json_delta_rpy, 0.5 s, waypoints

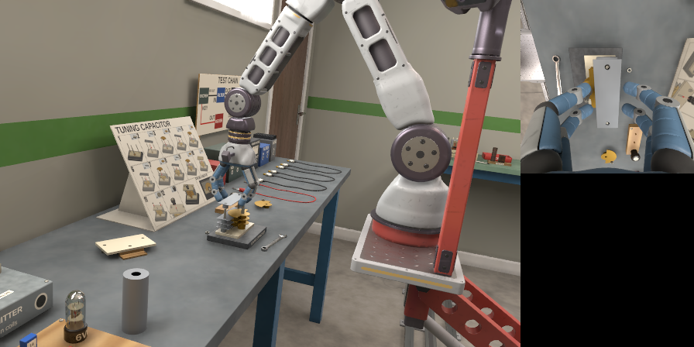R 691 -13 108, 2 1 -100, 100 2 2, 46, tips 19 -31 147, 18 31 146, -18 31 147, -18 -31 147. Base. Camera 281 1070 442, 29 -93 -22, -94 -32 9

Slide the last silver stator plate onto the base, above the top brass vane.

{"arm": {"position": {"x": -0.3, "y": -0.2, "z": 18.9}, "rotation": {"roll": -0.6, "pitch": 0.6, "yaw": 7.5}, "grip": 0.48, "thumb": {"thumb_x": 0.0, "thumb_y": -8.9, "thumb_z": 0.0}, "index": {"index_x": 0.0, "index_y": 9.2, "index_z": 0.0}, "middle": {"middle_x": 0.0, "middle_y": 8.9, "middle_z": 0.0}, "ring": {"ring_x": 0.0, "ring_y": -8.9, "ring_z": 0.0}}, "base": {"forward": 0.0, "left": -0.4, "turn_left": 0.0}}
